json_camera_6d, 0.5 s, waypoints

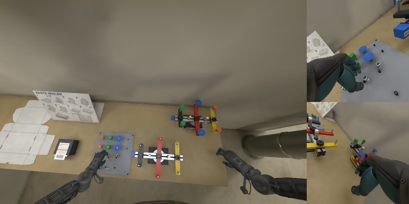R 427 352 701, 0 39 92, -42 -84 35, 38, tips 15 20 124, 24 73 126, 6 74 125, -10 40 66. L -354 413 824, -1 40 92, -8 91 -40, 27, tips 15 -26 124, 23 -68 126, 6 -68 126, -10 -40 66. Base. Camera 1836, 0 -40 -92
{"right": {"position": [0.427, 0.352, 0.701], "rotation": [-0.907, 0.387, -0.166, -0.421, -0.835, 0.353], "gripper": 0.038, "thumb": [0.015, 0.020, 0.124], "index": [0.024, 0.073, 0.126], "middle": [0.006, 0.074, 0.125], "ring": [-0.010, 0.040, 0.066]}, "left": {"position": [-0.354, 0.413, 0.824], "rotation": [0.997, 0.075, -0.019, -0.076, 0.912, -0.403], "gripper": 0.027, "thumb": [0.015, -0.026, 0.124], "index": [0.023, -0.068, 0.126], "middle": [0.006, -0.068, 0.126], "ring": [-0.010, -0.040, 0.066]}, "base": [0.000, 0.000, 0.000]}

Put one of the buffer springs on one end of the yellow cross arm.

{"right": {"position": [0.427, 0.352, 0.700], "rotation": [-0.907, 0.387, -0.166, -0.421, -0.835, 0.353], "gripper": 0.038, "thumb": [0.015, 0.021, 0.124], "index": [0.024, 0.074, 0.126], "middle": [0.006, 0.074, 0.125], "ring": [-0.010, 0.040, 0.066]}, "left": {"position": [-0.343, 0.424, 0.853], "rotation": [0.998, 0.066, -0.016, -0.067, 0.913, -0.403], "gripper": 0.027, "thumb": [0.015, -0.026, 0.124], "index": [0.023, -0.068, 0.126], "middle": [0.006, -0.068, 0.126], "ring": [-0.010, -0.040, 0.066]}, "base": [0.000, 0.000, 0.000]}
